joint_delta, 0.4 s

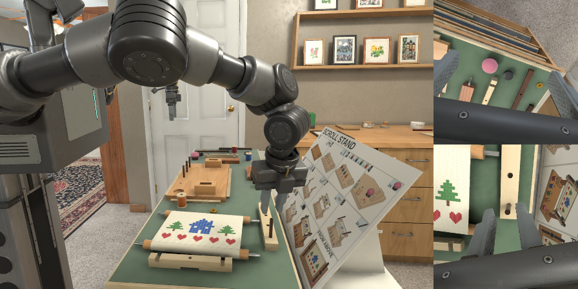R joints 106 23 -128 67 -54 37 -135, 647 -239 119, -3 26 -97, 99 11 0, 26. L joints -4 125 3 128 -65 26 136, 336 488 243, 0 0 -100, 0 100 0, 110. Torso joints 712. Base. Camera 490 -741 399, 5 97 -24, 100 -6 -1

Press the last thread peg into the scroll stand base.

R495500500500503495501500 B500500500
